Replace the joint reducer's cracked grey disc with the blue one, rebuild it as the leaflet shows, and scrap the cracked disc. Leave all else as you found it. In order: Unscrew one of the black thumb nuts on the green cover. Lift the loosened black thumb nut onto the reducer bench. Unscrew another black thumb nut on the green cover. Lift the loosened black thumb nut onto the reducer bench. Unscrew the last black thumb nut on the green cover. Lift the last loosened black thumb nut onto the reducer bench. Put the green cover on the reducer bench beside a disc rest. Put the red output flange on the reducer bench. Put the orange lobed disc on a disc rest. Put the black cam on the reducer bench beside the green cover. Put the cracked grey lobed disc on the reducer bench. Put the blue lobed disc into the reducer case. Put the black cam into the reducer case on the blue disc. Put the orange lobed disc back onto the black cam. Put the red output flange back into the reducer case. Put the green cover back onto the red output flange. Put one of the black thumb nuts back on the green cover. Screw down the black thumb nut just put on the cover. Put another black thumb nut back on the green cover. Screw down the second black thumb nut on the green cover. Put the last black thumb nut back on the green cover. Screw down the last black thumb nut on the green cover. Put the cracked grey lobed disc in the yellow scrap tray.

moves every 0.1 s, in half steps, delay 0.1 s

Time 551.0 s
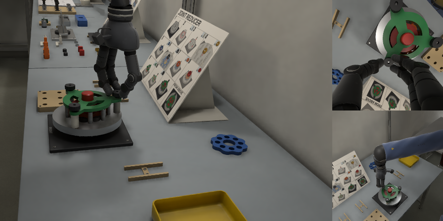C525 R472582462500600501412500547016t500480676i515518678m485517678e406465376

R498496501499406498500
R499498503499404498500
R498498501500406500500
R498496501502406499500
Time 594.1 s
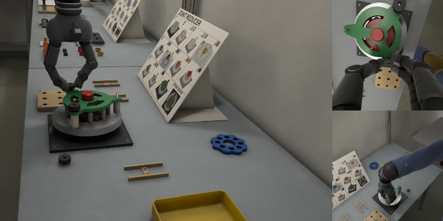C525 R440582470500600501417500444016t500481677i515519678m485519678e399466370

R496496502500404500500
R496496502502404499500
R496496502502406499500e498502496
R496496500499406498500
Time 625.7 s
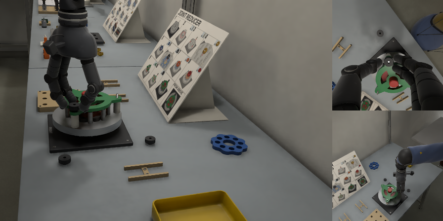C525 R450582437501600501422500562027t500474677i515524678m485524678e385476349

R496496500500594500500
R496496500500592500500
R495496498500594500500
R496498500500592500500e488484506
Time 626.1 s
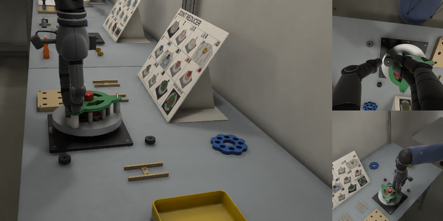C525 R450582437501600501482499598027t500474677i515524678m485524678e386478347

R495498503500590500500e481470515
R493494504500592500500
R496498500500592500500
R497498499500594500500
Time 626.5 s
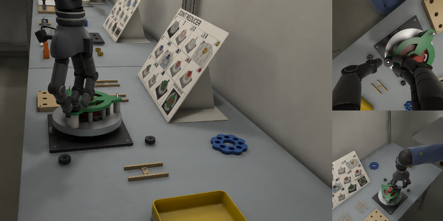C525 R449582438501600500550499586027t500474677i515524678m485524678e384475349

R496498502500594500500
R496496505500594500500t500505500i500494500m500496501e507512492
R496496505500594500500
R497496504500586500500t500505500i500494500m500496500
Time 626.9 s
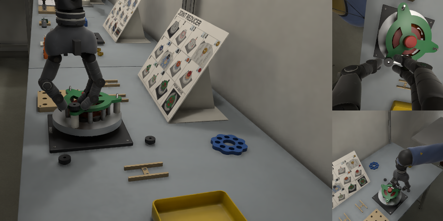C525 R449582438501600500595499531023t500477677i515522678m485522678e386477348

R498498501500550500500t500505500i500494500m500494500e497500499
R498498501500504500500t500501499i500499499m500498499e487486505
R496498500500456500500t500505498i500497499m500496499e487486505
R497498499502422499500t500508496i500494497m500494497
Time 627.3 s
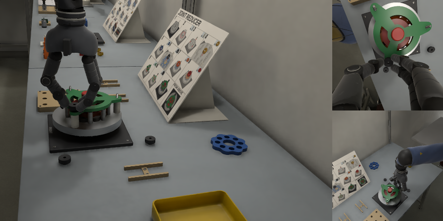C525 R449582438500600500600500509018t500479677i515518678m485519679e384474350

R498498496502410499500t500510496i500492497m500493497
R499498498500406500500t500509497
R499496498499404498500m500493498e492488506
R500496500499404498500
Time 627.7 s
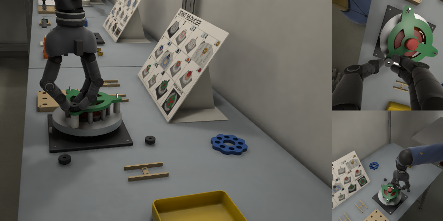C525 R449582437500600501571499570015t500480676i515517678m485519678e382472351

R499496498500404500500
R502498499500406500500
R500498500502406499500e493492504
R500498500502406499500
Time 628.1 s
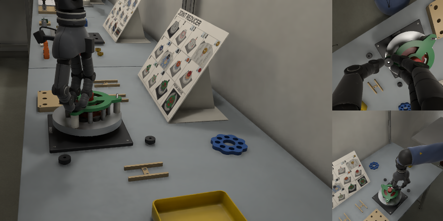C525 R449582437500600501506499600015t500480676i515517678m485519678e381470352

R501498502499406498500
R501498502499404498500
R499498503500404500500
R499498503502406499500e493492508
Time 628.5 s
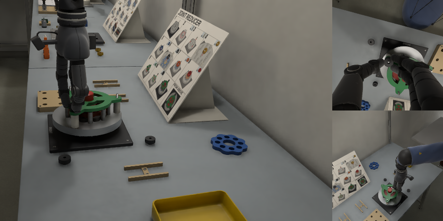C525 R450582437500600501438500578015t500481676i515517678m485519678e380467355

R499498503502406499500
R497498504499406498500
R497498504499406498500
R497498504500406500500
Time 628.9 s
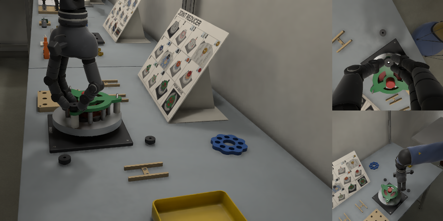C525 R450582437501600500402501518015t500481676i515517678m485519678e378464357

R497498504502404499500e493490508
R496498505502406499500
R496498505500406500500
R495498503500406500500
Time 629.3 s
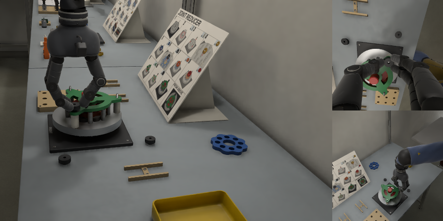C525 R450582438501600501415501448015t500481676i515517678m485519678e377461360

R495498503500404500500
R494498501500406500500
R494500501500410500500
R494500501502408499500e501508493
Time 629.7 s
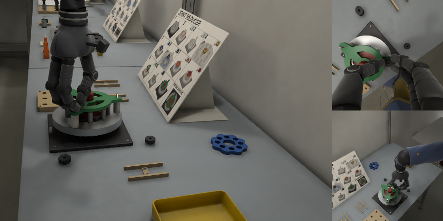C525 R450582438500600500470500404015t500481676i515517678m485519678e375458362

R494498501502406499500
R493498499500408500500e502504495
R493500499500410500500e516526478
R495500498500412500500e515526476
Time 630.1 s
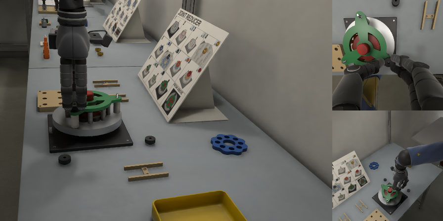C525 R450582438501600501540500408015t500481676i515517678m485519678e376460360

R495500498500410500500
R495498498499406498500i500494498
R495498498499432498500t500504499i500497499m500497499
R496500497500472500500t500499500i500501500m500501500e510516486
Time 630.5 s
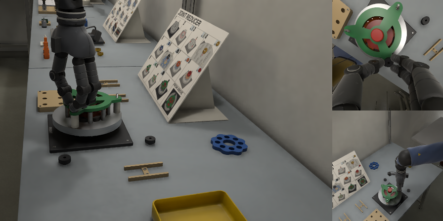C525 R449582438501600501588499453015t500481676i515517678m485519678e375460360

Rt500498500i500501500m500501500
Rt500497500i500502500m500503500
R496498500t500496500i500504500m500504500
hold
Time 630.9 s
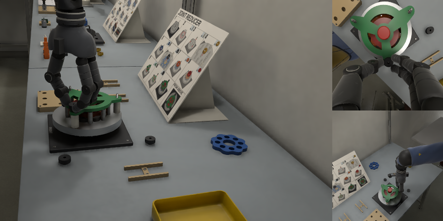C525 R449582438501600501591500459020t500478676i515519678m485521678e376462359

Rt500498500i500503500
Ri500502500
R498496501500510500500i500501500
R498496501500546500500
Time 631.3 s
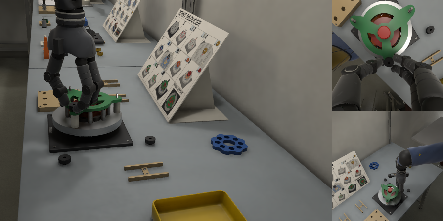C525 R449582438501600501591500458026t500475676i515523678m485523678e376462359

R498496501500580500500i500501500
R499498503500592500500m500501500
R499498503500594500500t500499500
R501496502498596501500
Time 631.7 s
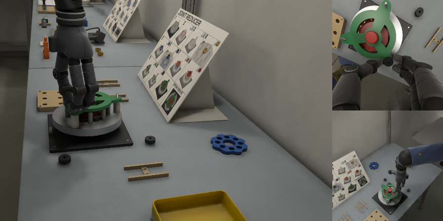C525 R449582438500600501553501415026t500475676i515524678m485524678e378465356

R501496502500596500500
R499498503500594500500
R498498501500594500500
R500498500500594500500
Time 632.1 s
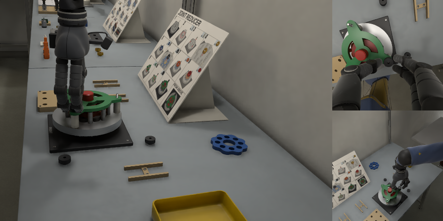C525 R450582438500600501482501402027t500474676i515524678m485524678e381468354

R500496500498594501500
R500496500498596501500
R498498501500596500500
R496498497500594500500
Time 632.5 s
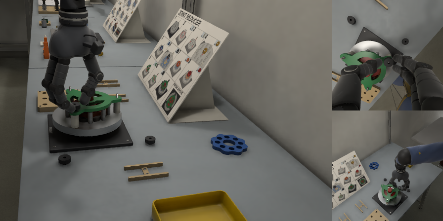C525 R450582438500600501421501438027t500474676i515524678m485524678e383471352

R498498496500594500500
R499498498500594500500
R497496499498594501500
R497496499498596501500e507508496
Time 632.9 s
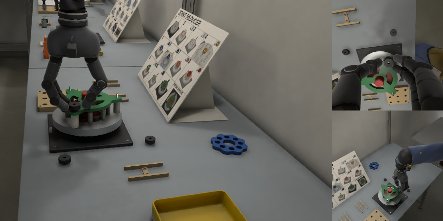C525 R450582437501600501400501505027t500474676i515524678m485524678e384474350

R497498499500596500500
R496498500500594500500
R496498500500594500500
R496498500500594500500
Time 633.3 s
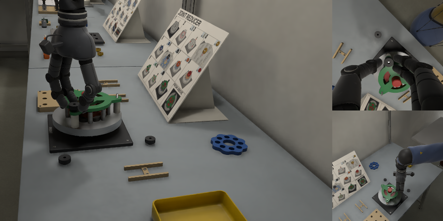C525 R450582437501600501430500571027t500474676i515524678m485524678e385477348

R496496500500594500500
R496496500498594501500e506510495
R494496501498592501500e486478512
R494496501500590500500e480472513
